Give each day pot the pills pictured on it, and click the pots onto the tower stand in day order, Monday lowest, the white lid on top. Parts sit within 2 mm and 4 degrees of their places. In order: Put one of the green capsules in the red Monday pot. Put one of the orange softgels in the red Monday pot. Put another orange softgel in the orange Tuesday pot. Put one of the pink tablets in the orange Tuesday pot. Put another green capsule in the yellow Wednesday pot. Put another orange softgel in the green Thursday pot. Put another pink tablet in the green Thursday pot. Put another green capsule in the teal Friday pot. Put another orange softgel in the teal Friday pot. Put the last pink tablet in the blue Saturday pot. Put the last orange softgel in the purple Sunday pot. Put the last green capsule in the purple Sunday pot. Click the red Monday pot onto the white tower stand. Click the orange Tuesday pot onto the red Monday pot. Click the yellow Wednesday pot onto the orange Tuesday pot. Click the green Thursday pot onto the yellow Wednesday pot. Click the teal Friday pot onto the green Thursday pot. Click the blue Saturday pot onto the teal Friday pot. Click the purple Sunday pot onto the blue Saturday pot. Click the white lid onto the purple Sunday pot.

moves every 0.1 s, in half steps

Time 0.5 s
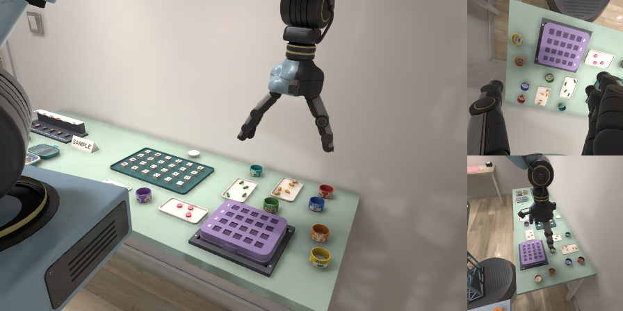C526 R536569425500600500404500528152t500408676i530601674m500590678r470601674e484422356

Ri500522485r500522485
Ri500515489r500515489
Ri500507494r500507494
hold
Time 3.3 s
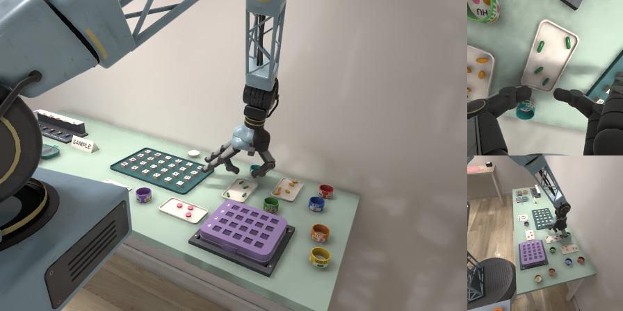C526 R515626478490599509401489507037t500464659i530623659m500525660r470623659e507466402

Rt500507499
R500500500t500506501
Rt500505501
R497508500t500506500m500496500
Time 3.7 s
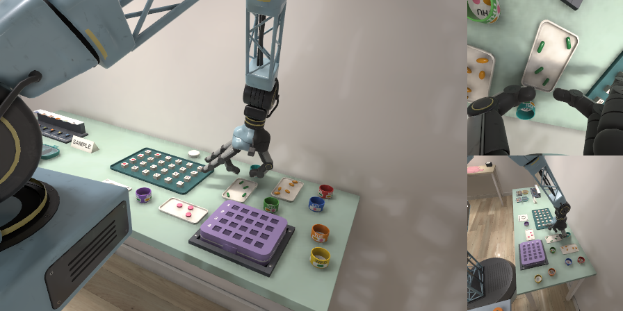C526 R515626478490599509401489507028t500472658i530623659m500524660r470623659e507466402

R492520500m500495500
R489532500t500504500m500495500
R492536500t500503500m500495500
R496532499t500503500m500495500
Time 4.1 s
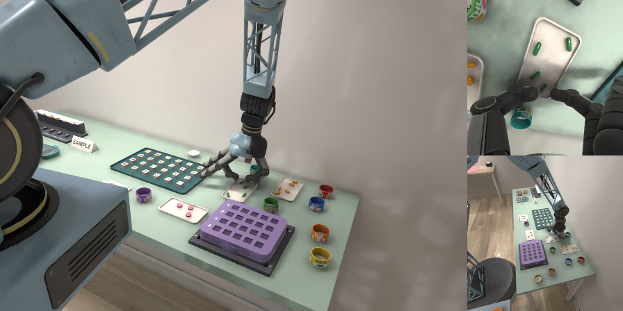C526 R513632478490599509401489507018t500477658i530623659m500518660r470623659e507469404

R499522501t500504500m500495500
R500510503501500499500t500504500m500495500
Rt500504500m500495500
Rt500504500m500495500
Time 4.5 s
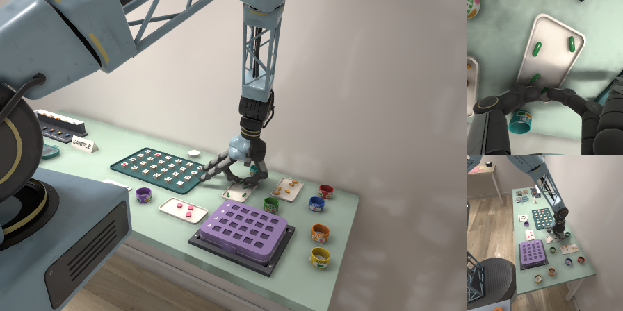C526 R513634479491599509401490507008t500481658i530623659m500512660r470623659e507471406

Rt500504500m500495500
R499502499t500504500m500495500
Rt500505500
Rt500505500
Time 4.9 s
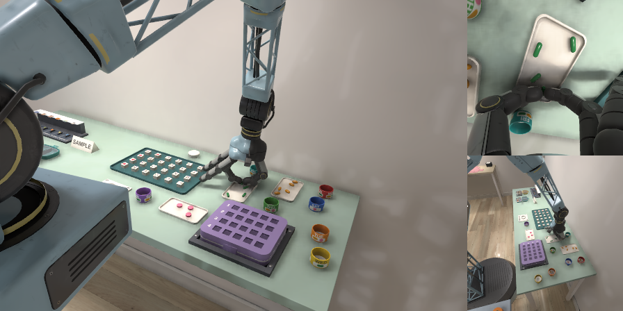C526 R513634478491599510401490507001t500484658i530623659m500508661r470623659e507471406

Rt500501499i500501499m500497498r500501499
Ri500499501m500496497r500499501
Ri500497503r500497503
R501496499i500496503r500496503
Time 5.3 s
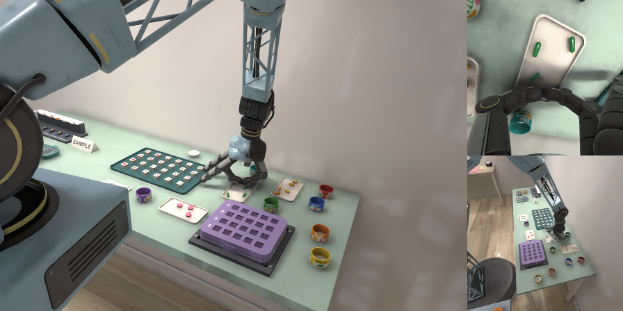C526 R513634478491599510401490507001t500483658i530620661m500507660r470620661e507471406

R507484499m500498499
R531466494500504500500t500502499i500497502m500497499r500497502
R562448492497508497500i500495503r500495503
R599444486496512496500i500494504r500494504
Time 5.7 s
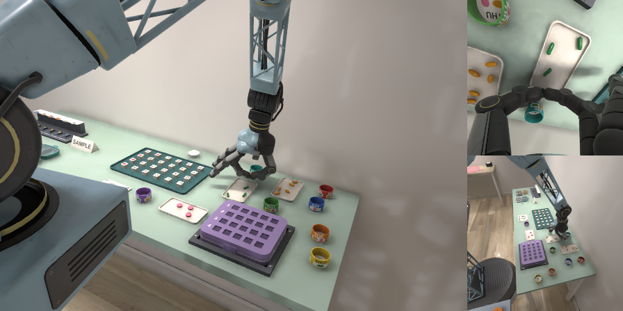C526 R522627477492599509401491511000t500483658i530615665m500507660r470615665e508468402

R624452480493514496500
R640470479493516496500e530510476
R646484479494516494500
R641498480494516494500
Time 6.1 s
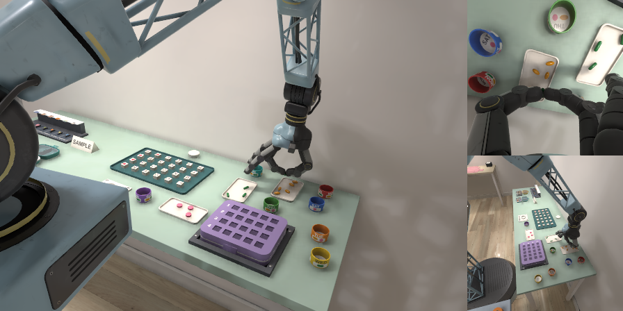C526 R550621473496600505403495522000t500483658i530612667m500507660r470612667e514469396

R643504479492516494500
R632516482492516494500
R610528486494512494500
R575534490497508494500
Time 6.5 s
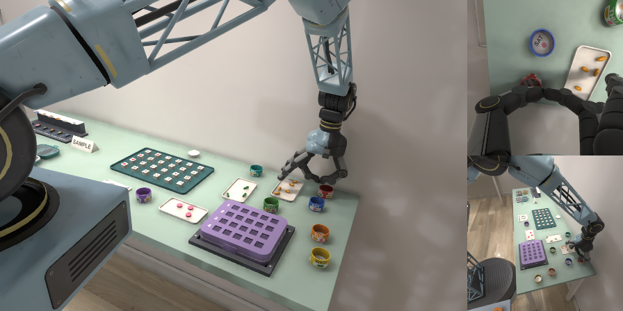C526 R575625469499600500405499532000t500483658i530612667m500507660r470612667e523481396

R541528493499504496500
R514516497
hold
hold
